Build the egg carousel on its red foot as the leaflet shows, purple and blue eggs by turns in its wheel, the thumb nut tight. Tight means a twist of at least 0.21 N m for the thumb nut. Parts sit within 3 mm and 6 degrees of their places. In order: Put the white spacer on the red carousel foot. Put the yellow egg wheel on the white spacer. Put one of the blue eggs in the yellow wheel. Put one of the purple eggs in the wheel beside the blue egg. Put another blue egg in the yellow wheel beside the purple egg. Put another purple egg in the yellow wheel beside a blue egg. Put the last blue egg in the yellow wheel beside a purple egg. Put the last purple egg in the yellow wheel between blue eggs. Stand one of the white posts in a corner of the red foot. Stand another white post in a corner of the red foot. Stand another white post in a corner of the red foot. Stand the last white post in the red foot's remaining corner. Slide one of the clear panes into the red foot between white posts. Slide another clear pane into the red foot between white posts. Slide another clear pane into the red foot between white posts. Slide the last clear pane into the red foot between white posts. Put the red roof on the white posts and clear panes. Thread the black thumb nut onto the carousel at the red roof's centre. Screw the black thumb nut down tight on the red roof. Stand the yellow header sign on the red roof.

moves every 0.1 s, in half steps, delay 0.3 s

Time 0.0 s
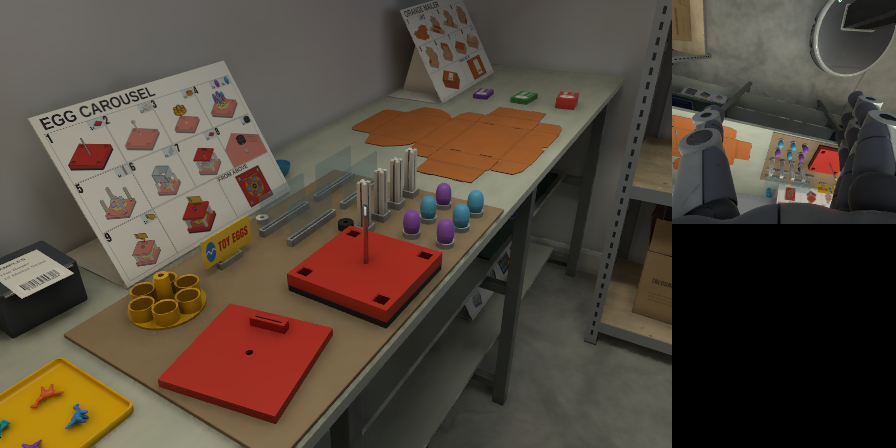C529 R635543450500600500461500408152t500408676i530590678m500590678r470590678e590446366

hold
B504500497
B515500489
B530499478
B543499469
R498502502 B552498463
B556498459
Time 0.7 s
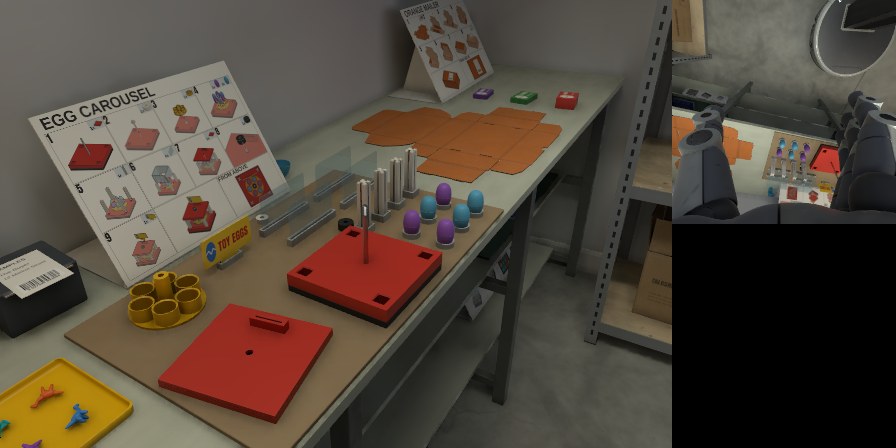C529 R635543451500600500459500409152t500408676i530590678m500590678r470590678e588446368

B557498459
B554498461
B546498465
B536499474
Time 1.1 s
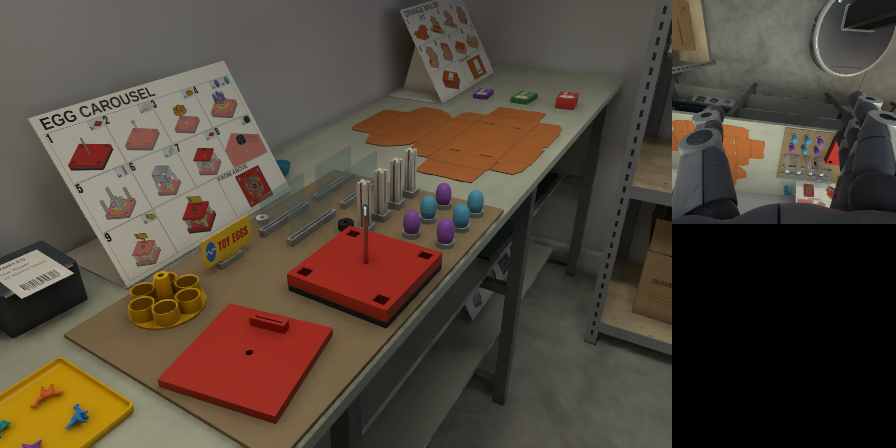C529 R630543460500600500449500414152t500408676i530590678m500590678r470590678e575446382

B522499486
R500498498
hold
hold
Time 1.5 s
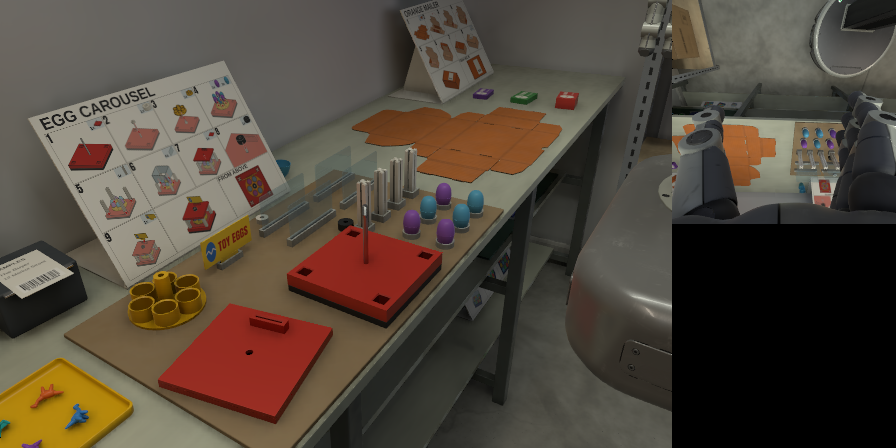C529 R627544468500600500441500419152t500408676i530590678m500590678r470590678e564446396

hold
hold
hold
hold
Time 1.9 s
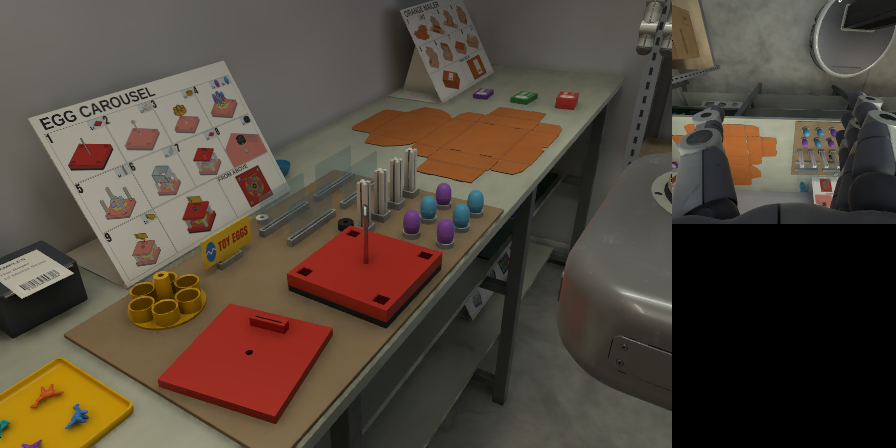C529 R627543468500600500441500420152t500408676i530590678m500590678r470590678e563446398

Ri500504499r500504499
Ri500514494r500514494
Ri500522488r500522488
Ri500520488r500520488
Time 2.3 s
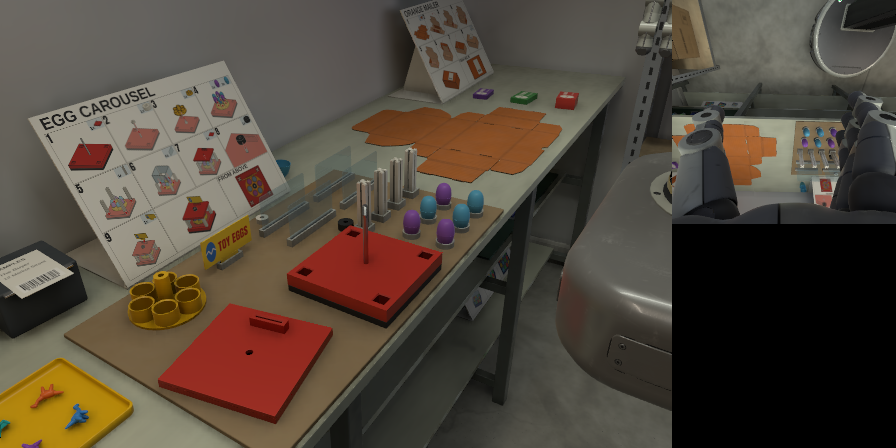C529 R627543468500600500441500420152t500408676i530590678m500590678r470590678e563446398

Ri500516489r500516489
Ri500514489r500514489
hold
hold
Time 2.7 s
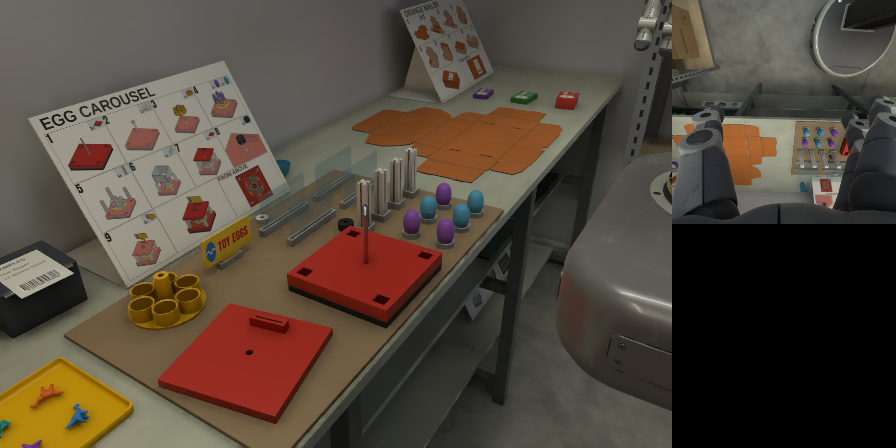C529 R627543468500600500441500420152t500407676i530613667m500590678r470613667e563446398

R476508501500492500500t500502500m500499500
R450518505502482500500t500510500m500490500
R420526507502470500500t500512500i500501499m500488500r500501499
R398532508502460500500t500511499m500489499
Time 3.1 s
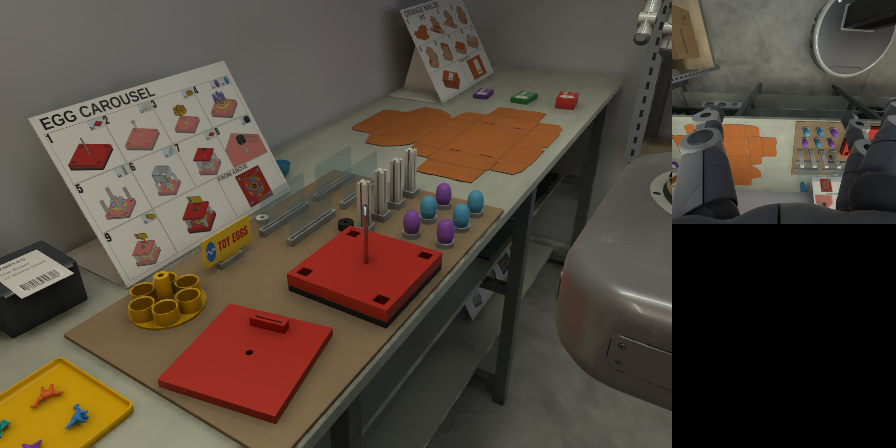C529 R627544468500600500441500419152t500407676i530624658m500590678r470624658e563446398

R388538509502452500500t500509499m500490499
R384540509504448500500t500507500m500489500
R384540509504446498500t500506500m500488500
R384538509504444498500t500507500m500488500
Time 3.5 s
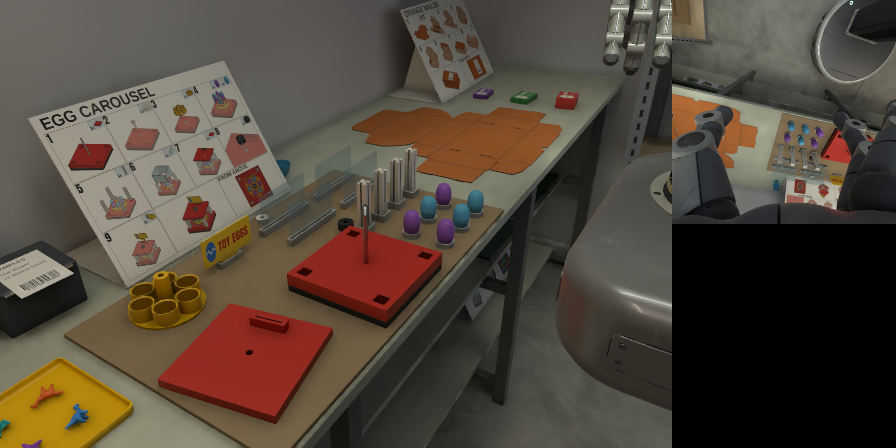C529 R608550469500600502464501407133t500420676i530625657m500576678r470625657e558444393

R386538511504440498500t500507500m500488500
R386540511504438498500t500508500m500488500e486502493
R384540509504438498500t500508500m500488500
R384538509504438498500t500509499m500488496
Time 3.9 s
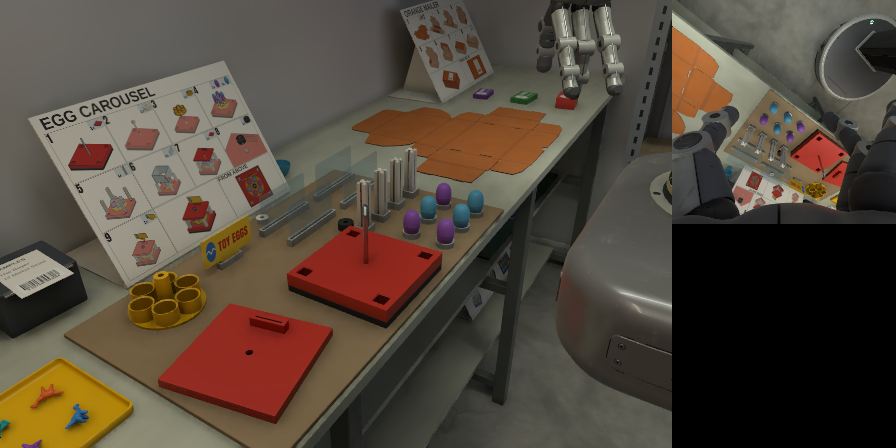C529 R582559472500600504506504400110t500428676i530625657m500562678r470625657e552443387

R384538509504436498500t500509500m500488491
R386540511504436498500t500510500m500487485
R386540511506436496500t500510500m500488486
R384540509506436496500t500510500m500489492
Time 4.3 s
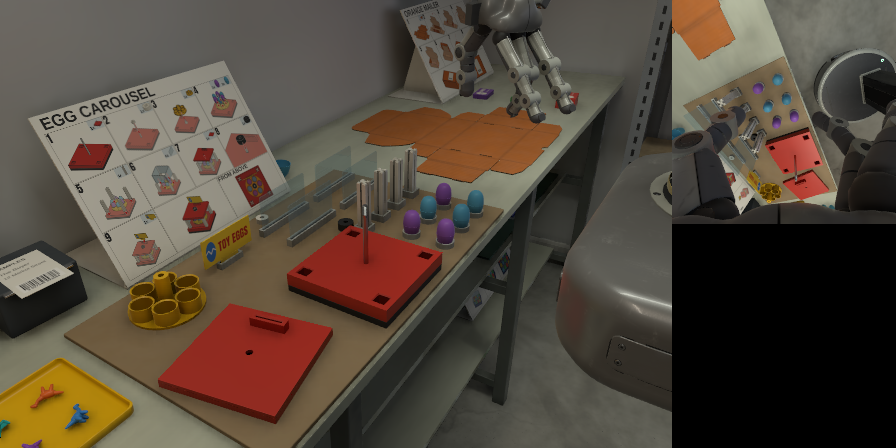C529 R557568474500600507552505415085t500437676i530625657m500546676r470625657e547444387

R384538509506436496500t500511494m500490497
R386540509506436496500t500512489m500494499
R386540511506436494500t500512485m500496499
R386538511506438494500t500513487
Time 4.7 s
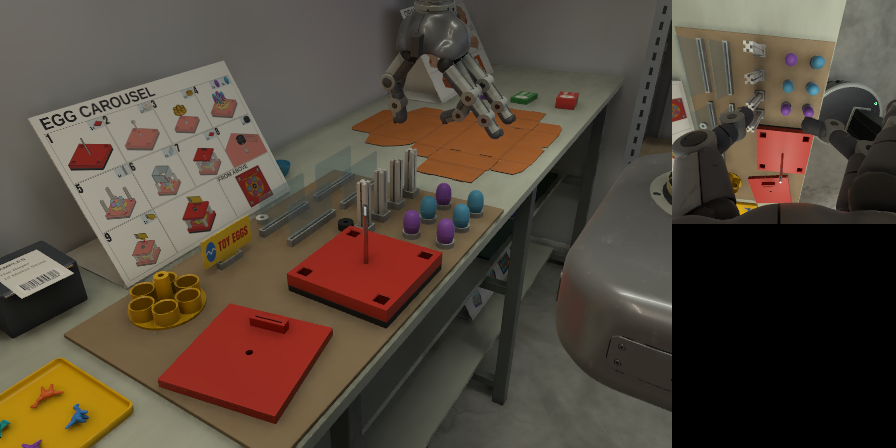C529 R531577476500600510587505451059t500448676i530625657m500530661r470625657e540449389

R384538509504440494500t500510492m500499500
R386540509504442494500t500507496
R386540511506444494500t500505499
R386540511506446494500t500494503m500498499
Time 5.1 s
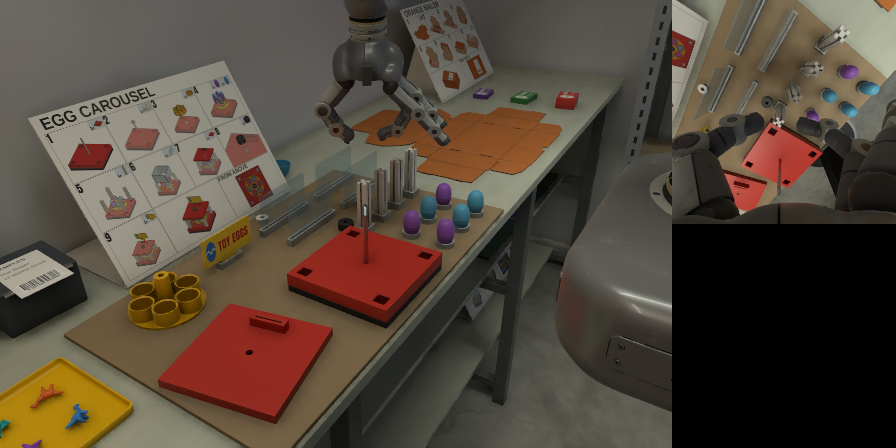C529 R506585478500599513600500498037t500465660i530625657m500525660r470625657e531457393

R386538509504450494500t500503501m500499500e459560523
R392538511504454494500m500501500e463562522
R408532510504462496500m500501501
R426526509504470498500m500501500
